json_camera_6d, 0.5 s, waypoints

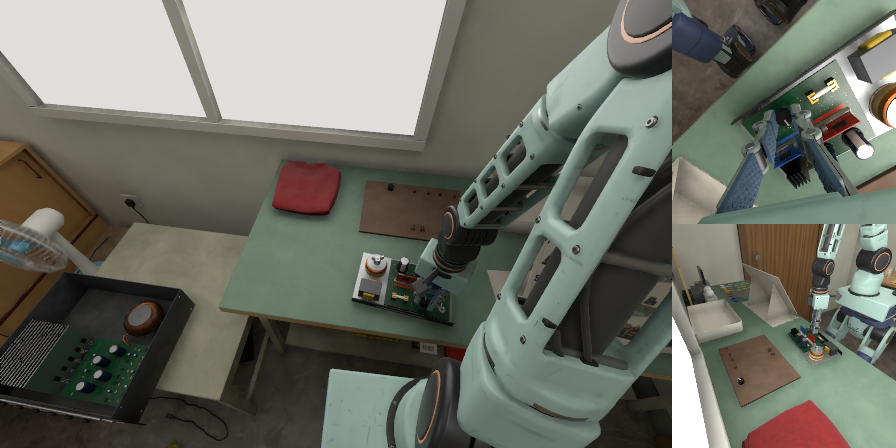R 216 180 679, 0 63 77, -82 -44 36, 20. Base. Camera 696, 0 -63 -78
{"arm": {"position": [0.216, 0.180, 0.679], "rotation": [-0.569, 0.637, -0.520, -0.822, -0.439, 0.361], "gripper": 0.020}, "base": [0.000, 0.000, 0.000]}

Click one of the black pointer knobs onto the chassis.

{"arm": {"position": [0.216, 0.191, 0.693], "rotation": [-0.569, 0.638, -0.519, -0.822, -0.440, 0.362], "gripper": 0.009}, "base": [0.000, -0.001, 0.000]}
